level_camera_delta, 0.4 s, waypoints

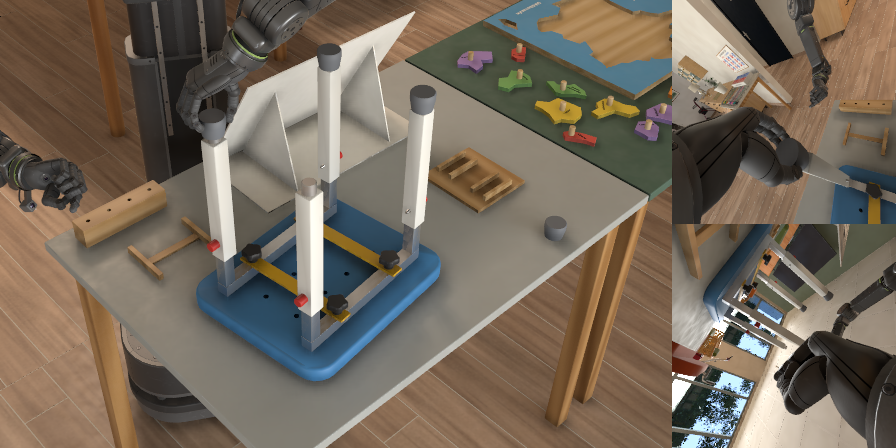R -426 1024 1204, 35 2 -94, 90 -27 33, 0, tips 18 37 67, 15 40 105, 5 37 63, -8 34 56, -18 33 50. L -174 812 1163, 0 100 1, 99 0 13, 35, tips 13 -16 104, 18 -63 105, 4 -63 105, -11 -57 102, -23 -58 92. Base. Camera 1203, 1 66 75, 100 -1 0

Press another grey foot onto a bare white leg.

R500500500500500500500t499500501i500500500m500500500r500500500l501500500 L500504500500500500483t505453476i499529490m500515496r500500500l500500500 B500500500
